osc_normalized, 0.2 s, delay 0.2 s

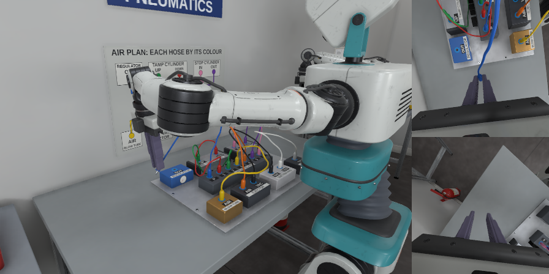R 401 -439 172, 0 0 -100, -46 89 0, 36. L 437 404 126, 0 -14 -99, -100 6 -1, 13. Base. Camera -167 798 462, 67 -66 -33, -70 -71 1

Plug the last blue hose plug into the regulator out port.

[0.000, 0.000, 0.000, 0.000, 0.000, 0.000, 0.44, 0.111, -0.153, 0.001, -0.214, 0.028, -0.075, 1.00, 0.000, 0.000, 0.000]
